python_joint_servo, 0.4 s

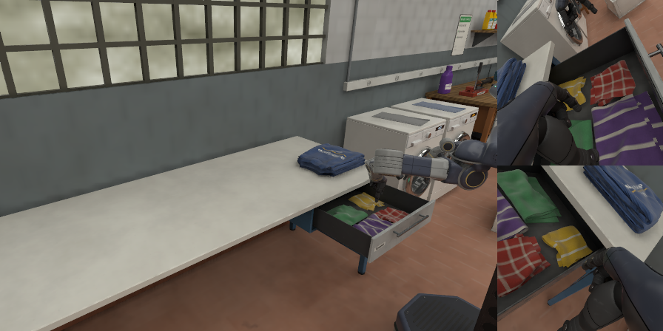R joints 81 65 -94 110 70 -58 2, 448 -240 811, -5 8 -100, 88 47 -1, 66, tips 15 -8 124, 15 101 125, 6 44 74, -10 40 66, -21 39 60. L joints 53 98 -113 103 -58 32 135, 446 119 830, 1 -5 -100, -31 95 -5, 40, tips 15 -8 125, 16 -84 126, 6 -43 74, -10 -41 65, -22 -40 59. Torso joints 489. Base. Camera -294 1505 1611, 72 -57 -40, -62 -79 0
right.servo_j([1.411, 1.136, -1.635, 1.920, 1.215, -1.013, 0.027])
right.gripper.move(0.066)
right.move_thumb(0.015, -0.008, 0.124)
right.move_index(0.015, 0.101, 0.125)
right.move_middle(0.006, 0.044, 0.074)
right.move_ring(-0.010, 0.040, 0.066)
right.move_little(-0.021, 0.039, 0.060)
left.servo_j([0.920, 1.709, -1.971, 1.792, -1.004, 0.561, 2.361])
left.gripper.move(0.040)
left.move_thumb(0.015, -0.008, 0.125)
left.move_index(0.016, -0.084, 0.126)
left.move_middle(0.006, -0.043, 0.074)
left.move_ring(-0.010, -0.041, 0.065)
left.move_little(-0.022, -0.040, 0.059)
torso.move(0.489)
base.move(0.000, 0.000, 0.000)

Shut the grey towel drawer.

right.servo_j([1.393, 1.135, -1.632, 1.896, 1.218, -1.011, 0.022])
right.gripper.move(0.065)
right.move_thumb(0.015, -0.008, 0.125)
left.servo_j([0.908, 1.697, -1.970, 1.767, -0.999, 0.572, 2.351])
left.move_thumb(0.015, -0.009, 0.125)
left.move_index(0.016, -0.085, 0.126)
left.move_middle(0.006, -0.043, 0.073)
left.move_little(-0.021, -0.040, 0.059)
base.move(-0.068, -0.001, 0.002)
